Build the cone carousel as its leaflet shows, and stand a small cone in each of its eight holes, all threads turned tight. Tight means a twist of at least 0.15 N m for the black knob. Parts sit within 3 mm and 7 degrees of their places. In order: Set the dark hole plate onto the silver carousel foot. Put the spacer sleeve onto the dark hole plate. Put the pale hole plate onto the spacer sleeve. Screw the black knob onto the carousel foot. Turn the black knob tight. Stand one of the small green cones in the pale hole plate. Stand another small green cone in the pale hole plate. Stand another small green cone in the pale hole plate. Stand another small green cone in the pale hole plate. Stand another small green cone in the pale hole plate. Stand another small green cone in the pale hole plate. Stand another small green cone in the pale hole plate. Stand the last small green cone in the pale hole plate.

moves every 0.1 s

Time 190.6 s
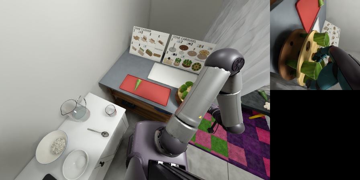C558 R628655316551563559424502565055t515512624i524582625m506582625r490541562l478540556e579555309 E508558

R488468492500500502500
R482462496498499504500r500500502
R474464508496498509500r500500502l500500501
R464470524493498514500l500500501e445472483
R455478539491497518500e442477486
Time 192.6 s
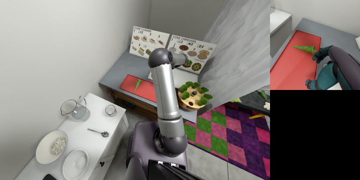C558 R549656377481592467415502553055t515512624i524582625m506582625r490541565l479539559e530568326 E508558

R436529535480493512500
R436529532481494511500
R440529528484495511500
R447530523486497510500
R462524515490498508500
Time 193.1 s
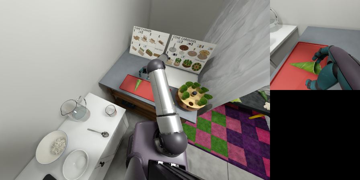C558 R523668389472576442411502545055t515512624i524582625m506582625r490541565l479539559e532591337 E508558

R478515508
hold
hold
hold
hold
hold
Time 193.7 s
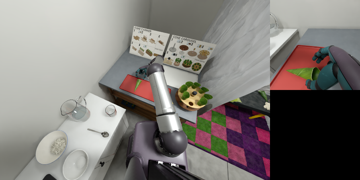C558 R517672391469572438410500544055t515512624i524582625m506582625r490541565l479539559e533598339 E508558

hold
R502499499
hold
R502499500
hold
R501499499
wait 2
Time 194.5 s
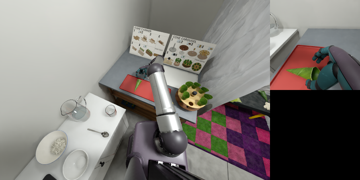C558 R518672391469572438410500544055t515512624i524582625m506582625r490541565l479539559e534598339 E508558

R498504498500499500500
R496509497
R495516496
R496519494500499500500
R497522493
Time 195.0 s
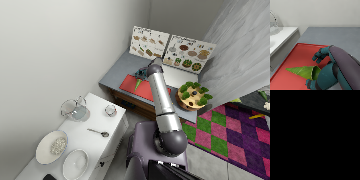C558 R516677390470572437410500543055t515512624i524582625m506582625r490541565l479539559e533600339 E508558

R497521492t500506500i500494500m500494500
R498517494t500502500i500499500m500499500
R499512495t500507500i500497500m500497500r500500499l500501499
R500507497t500504500i500495500m500495500r500500501l500501500
Rt500504500i500495500m500495500
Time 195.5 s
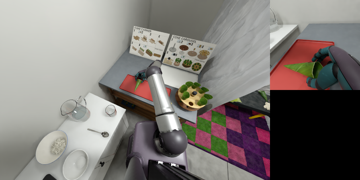C558 R515683389470572437410500543044t515517624i524576625m506577625r490541566l479539559e532604339 E508558

Rt500499500i500495500m500501500l500500501
Rt500501500i499500500m500499500
Rt500506499i500499500m500497499r500500499l500500499
Rt500511499i500497500m500494499r500500497l501500497
Rt500512498i500495499m500494498
